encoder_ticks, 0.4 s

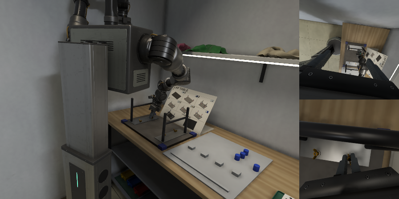R joints 69 0 -107 57 -48 1 -123, 548 31 41, 1 34 -94, 100 -1 0, 12. L joints 159 21 -134 97 -78 60 30, 450 261 643, 0 0 -100, 90 -44 0, 110. Torso joints 877. Base. Camera -601 -594 573, 83 47 -29, 51 -86 6
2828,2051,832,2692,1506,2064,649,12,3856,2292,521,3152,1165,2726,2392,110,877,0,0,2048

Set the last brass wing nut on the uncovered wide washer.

2796,2082,896,2763,1503,1921,847,36,3856,2292,521,3152,1165,2726,2392,110,877,0,0,2048
